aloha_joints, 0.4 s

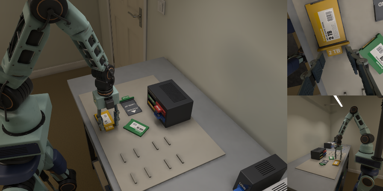R joints 20 28 36 138 -42 24 -54, 342 73 53, 1 0 -100, 96 28 1, 55. Torso joints 442. Base. Camera 341 -728 846, 15 77 -62, 98 -19 1
[0.346, 0.491, 0.630, 2.408, -0.738, 0.421, -0.934, 0.40, 0.442, 0.000, 0.000, 0.000]

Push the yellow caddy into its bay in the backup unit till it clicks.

[0.317, 0.511, 0.594, 2.407, -0.768, 0.399, -0.908, 0.40, 0.442, 0.000, 0.000, 0.000]
